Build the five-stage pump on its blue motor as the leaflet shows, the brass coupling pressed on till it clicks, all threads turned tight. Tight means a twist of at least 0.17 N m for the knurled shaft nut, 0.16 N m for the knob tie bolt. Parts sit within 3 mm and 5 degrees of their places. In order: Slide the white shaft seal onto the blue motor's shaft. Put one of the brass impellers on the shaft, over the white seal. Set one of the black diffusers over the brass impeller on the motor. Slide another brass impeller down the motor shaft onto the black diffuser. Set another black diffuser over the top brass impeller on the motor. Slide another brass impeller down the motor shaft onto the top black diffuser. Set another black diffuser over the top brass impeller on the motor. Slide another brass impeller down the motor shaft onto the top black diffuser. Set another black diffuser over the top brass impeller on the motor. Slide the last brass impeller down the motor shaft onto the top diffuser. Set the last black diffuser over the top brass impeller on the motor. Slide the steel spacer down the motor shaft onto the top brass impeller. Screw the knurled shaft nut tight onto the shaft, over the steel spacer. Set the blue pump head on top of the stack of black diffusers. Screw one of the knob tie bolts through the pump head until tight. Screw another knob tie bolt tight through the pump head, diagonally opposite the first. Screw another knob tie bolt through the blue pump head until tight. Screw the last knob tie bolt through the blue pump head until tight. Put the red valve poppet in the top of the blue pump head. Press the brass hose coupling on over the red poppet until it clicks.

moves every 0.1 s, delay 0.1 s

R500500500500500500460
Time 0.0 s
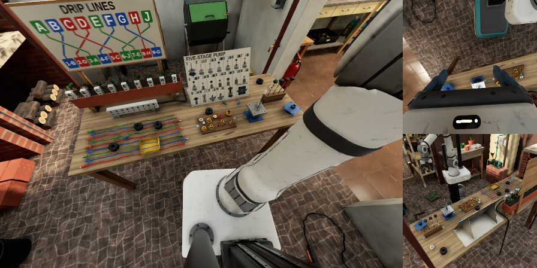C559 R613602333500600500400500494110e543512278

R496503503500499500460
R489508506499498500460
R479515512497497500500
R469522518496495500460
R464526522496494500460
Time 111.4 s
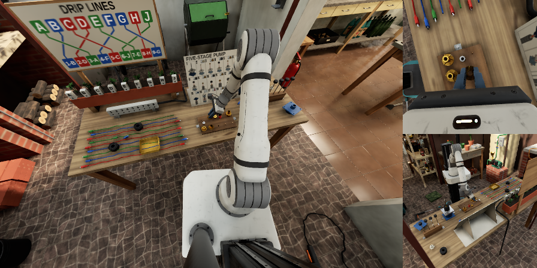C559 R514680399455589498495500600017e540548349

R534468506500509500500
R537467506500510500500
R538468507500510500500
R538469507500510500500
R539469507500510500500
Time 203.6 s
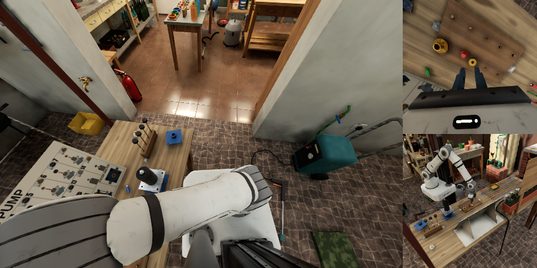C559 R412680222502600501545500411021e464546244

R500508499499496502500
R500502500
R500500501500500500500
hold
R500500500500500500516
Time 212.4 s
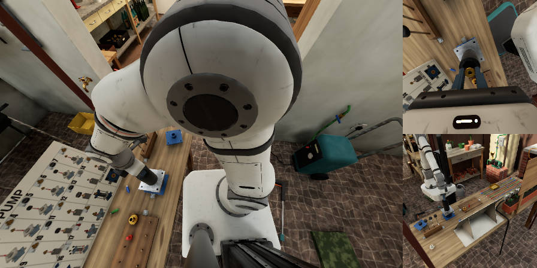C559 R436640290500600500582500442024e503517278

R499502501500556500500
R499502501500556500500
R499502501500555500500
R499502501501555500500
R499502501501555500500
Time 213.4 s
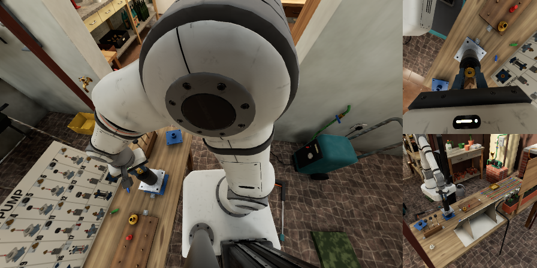C559 R436640291500600500407500464024e503517278

R500502501501555500500
R500502501500555500500
R500502501500556500500
R500502501501556500500
R500502501501555500500
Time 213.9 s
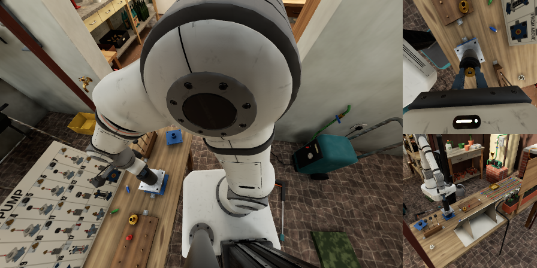C559 R436640290500600500422500562024e503517278

R500502501500555500500
R500502501500555500500
R500502500500551500500
R500502501500533499500
hold
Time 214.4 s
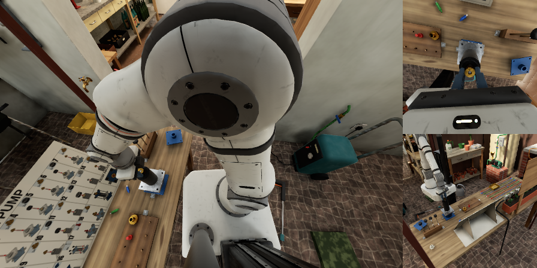C559 R436640290500600500498500600024e503517278

hold
hold
R500502501500500500510
R500502501500500500509
hold
hold
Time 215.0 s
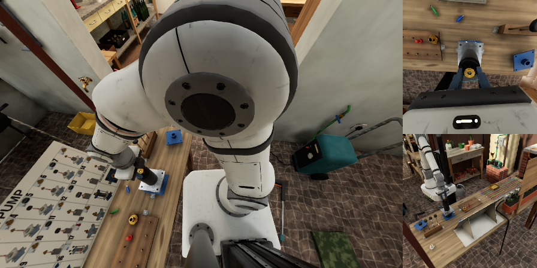C559 R436640290500600500500500600033e503517278

R501499499500489500500
R500499500500468500500
R500500500500453500500
R500500500500448500500
R500500500500448500500
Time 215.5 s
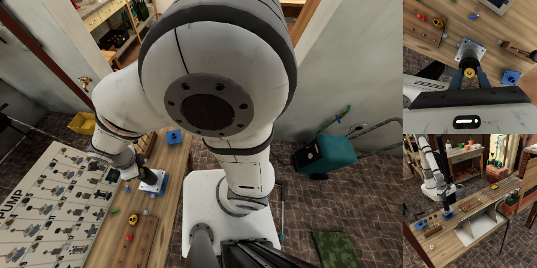C559 R436640290500600500442500582033e503517278

R500499500499448500500
R500500500499448500500
R500500500500448500500
R500500500500448500500
R500499500499448500500
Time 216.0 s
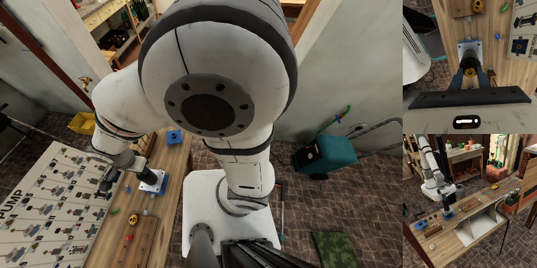C559 R436640290500600500400500498033e503517278

R500500500499448500500
R499500500500448500500
R500500499500448500500
R500499500499448500500
R500499500499448500500
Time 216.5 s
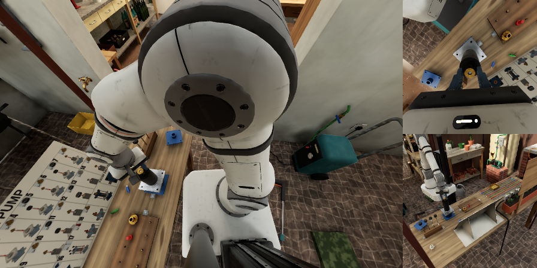C559 R436640290500600500438500421033e503517278

R500500500500448500500
R500500500500448500500
R500500500500448500500
R500500500500448500500
R500500500500448500500
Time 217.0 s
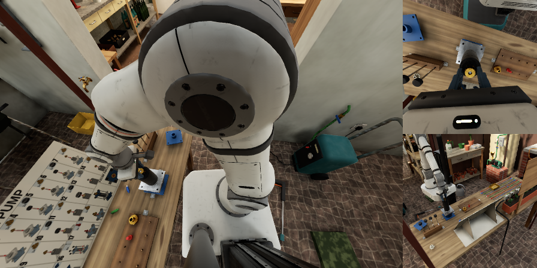C559 R436640290500600500540500409033e503517278

R500500500499448500500
R500499500499448500500
R499499500500448500500
R499500500500448501500
R500500500500448500500
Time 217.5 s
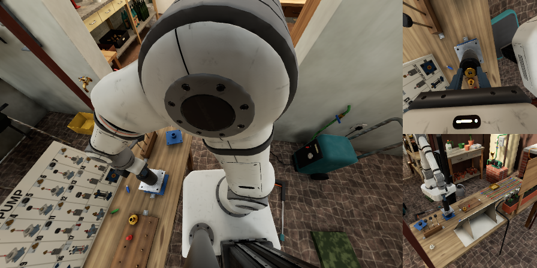C559 R436640290500600500599500483033e503517278

R500500500500448500500
R500500500499448500500
R500500500499448500500
R500499500500460500500
R500499500500481500500
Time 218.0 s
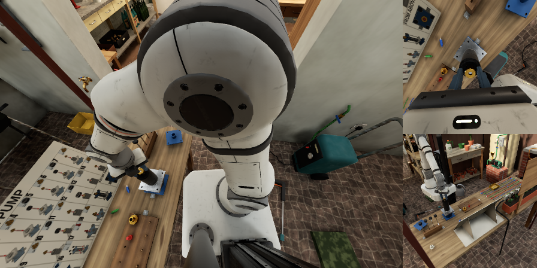C559 R436640290500600500577500564033e502517278

R500500500500495500500
hold
hold
R500500500500500500486
hold
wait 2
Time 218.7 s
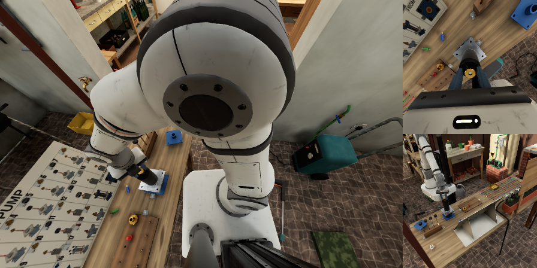C559 R436640290501600500570500571028e502517278

hold
R500499499500500500491
R500499499500512501500
R500499499500533501500
R500499499500548500500
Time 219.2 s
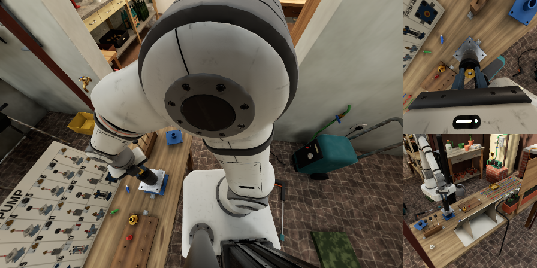C559 R436640290500600500584500553023e503517278

R500499499500552500500
R499499499500552500500
R499499499500553500500
R499499499500553500500
R499499499500553500500
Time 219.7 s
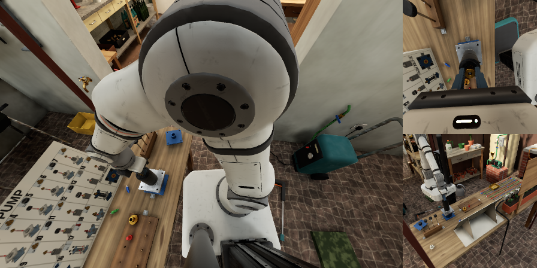C559 R436640290500600500592500460023e503517278

R498499499500553500500
R498499499500553500500
R498499499500553500500
R498499500500553500500
R498499500500552500500
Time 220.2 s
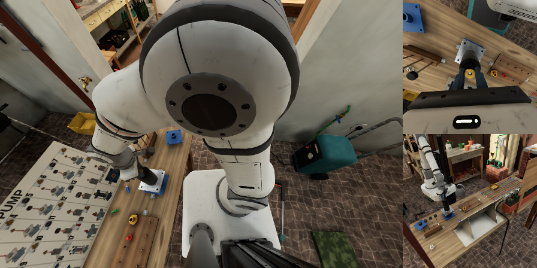C559 R436640290500600500517500402023e503517278

R497499500501552500500
R497499500501553500500
R497499501500553500500
R498499501501553501500
R498499501501553501500
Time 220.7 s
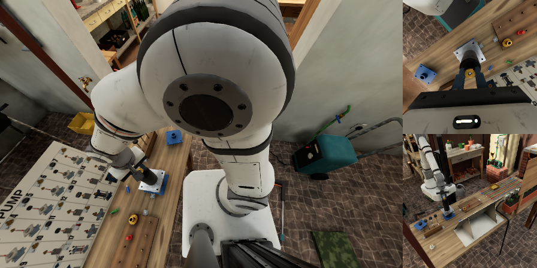C559 R436640290501600500428500431023e502517278

R498499501501553500500
R498499502501553500500
R498499502501553500500
R499499502501553500500
R499499502501552500500
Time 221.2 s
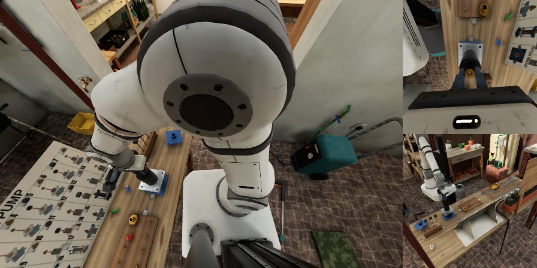C559 R436640290500600499402500522023e502517278

R499499502501552500500
R500499502501553500500
R500499502501553499500
R500499501501553499500
R500499501501553500500
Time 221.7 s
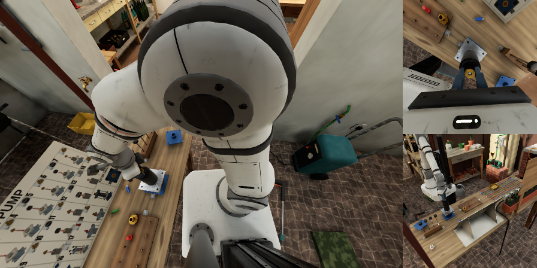C559 R436640290500600500464500593023e502517278

R500499501501541500500
R500499501500519500500
hold
hold
R500499500500500500510
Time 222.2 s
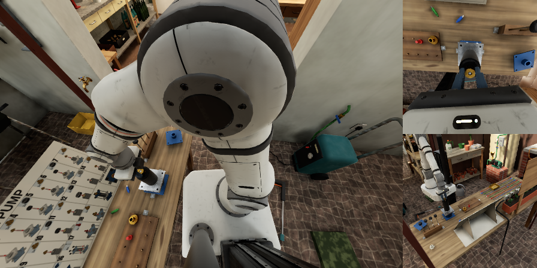C559 R436640290500600500500500600023e502517278

hold
hold
hold
R500500500500496500500
R500500500500478500500
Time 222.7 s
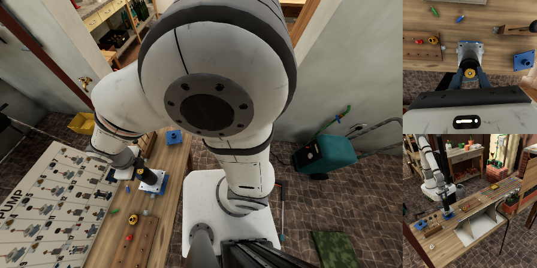C559 R436640290500600500498500600033e503517278

R501500500500459500500
R500500500500450500500
R500500500500448500500
R500500500500448500500
R500500500500448500500
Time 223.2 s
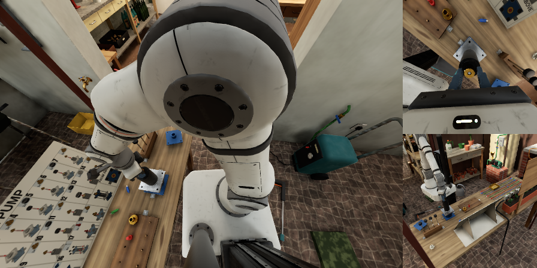C559 R436640290500600500421500562033e502517278

R500500500500448500500
R500500500499448500500
R500500500499448500500
R500500500500448500500
R500500500500448500500
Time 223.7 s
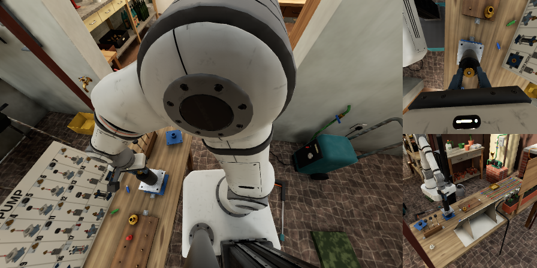C559 R436640290500600500405500469033e502517278

R500499500500448500500
R500499501500448500500
R500500500500448500500
R500500500500448500500
R500500500500448500500
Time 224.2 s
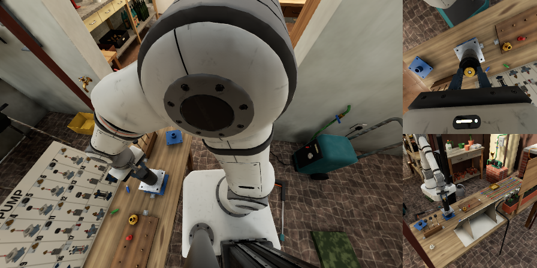C559 R435640290500600500473500404033e503517278

R500500500499448500500
R500500500499448500500
R500500500500448500500
R500500500500448500500
R500499500500448500500
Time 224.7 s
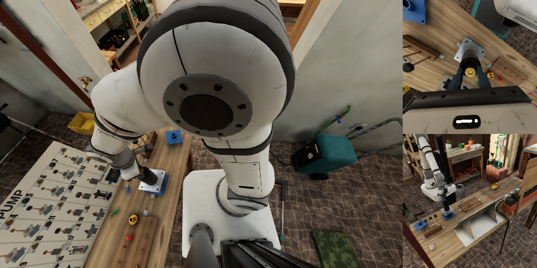C559 R435640290500600500565500424033e502517278

R500499500500448500500
R500500500500448500500
R500500500500448500500
R500500500500448500500
R500500500500448500500
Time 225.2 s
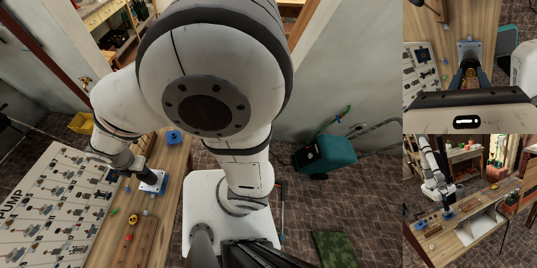C559 R435640290500600500599500512033e502517278

R500500500499448500500
R500500500499451500500
R500500500500470501500
R500499500500489501500
hold
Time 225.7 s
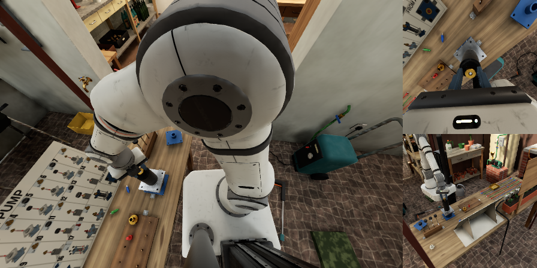C559 R435640290500600500570500571033e502517278

R500500500
R500500500500501500485
hold
R500500500
hold
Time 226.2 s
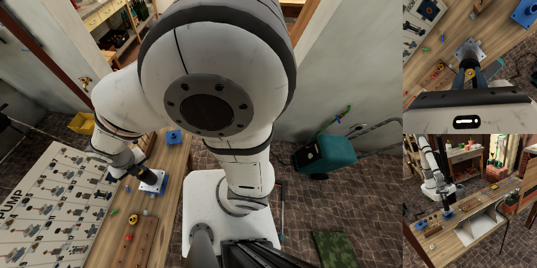C559 R435640290500600500571500571024e502517278

R499500499500504500500
R499500499500522500492
R499500499500541500500
R499500499500550500500
R499500499500553500500
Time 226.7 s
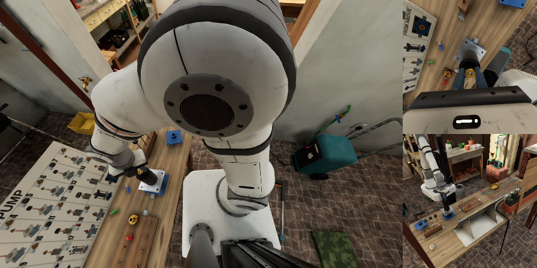C559 R436640290500600500596500528023e502517278

R499500499500553500500
R498500499500553500500
R498500499500553500500
R498500499500553500500
R498500499500553500500
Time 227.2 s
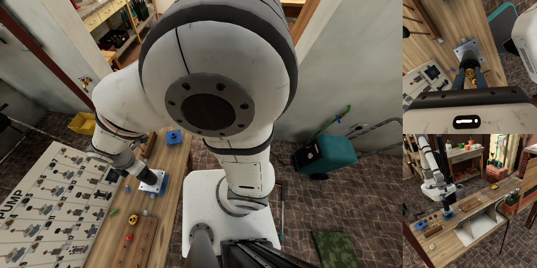C559 R436640290500600500576500435023e502517278

R497500499500553500500
R497500499500552500500
R497500499500552500500
R497500500500553500500
R497500500500553500500
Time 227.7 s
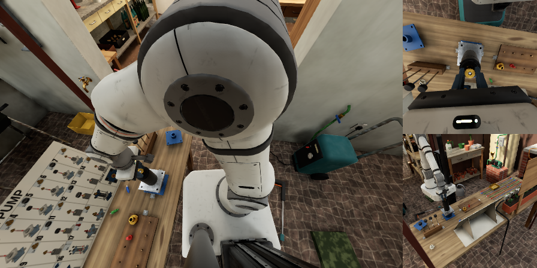C559 R436640290501600500489500401023e502517278

R497500500501553501500
R497500501501553501500
R498500501500553501500
R499500500500553500504
R499500500500553500500
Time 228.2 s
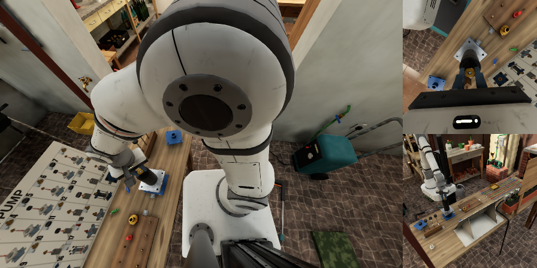C559 R436640290501600500411500455022e502517278

R499500500501552500500
R498500500501552500500
R498500500501553500500
R498500500501553500500
R498500500501553500500
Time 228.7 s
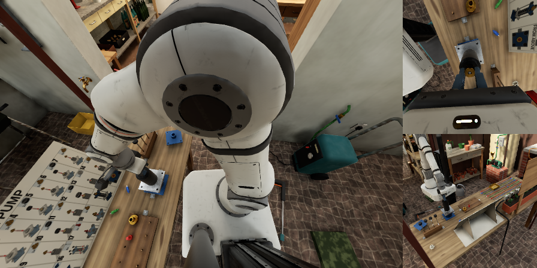C559 R436640290500600500413500549022e502517278

R498500500500553500500
R498500500500552500500
R498500500501552500500
R498500500501549500500
R498500500500531501500
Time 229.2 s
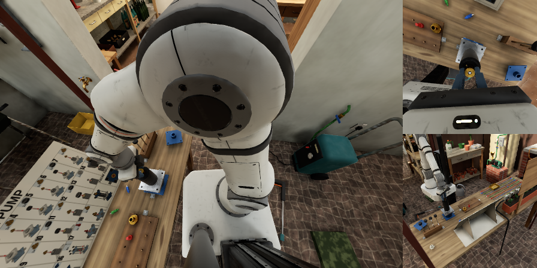C559 R436640290501600500490500599022e502517278

R498500500500512501500
hold
hold
R498500500500500500511
hold
hold
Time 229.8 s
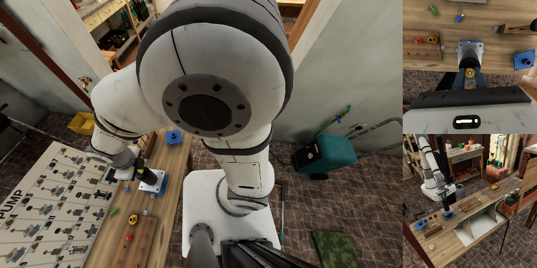C559 R436640290501600500501500600022e502517278

hold
R500500500500496501500
R500500500500478501500
R500500500500459500500
R500500500500449500500
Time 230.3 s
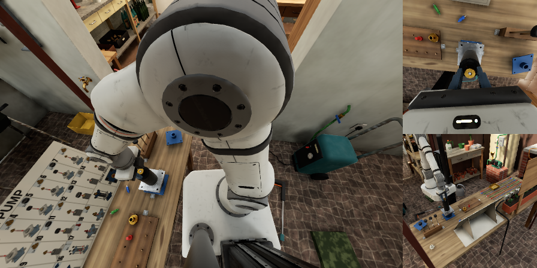C559 R435641290500600500478500598033e502517278

R500500500500448500500
R501499500500448500500
R500499500500448500500
R500500500499448500500
R500500500499448500500
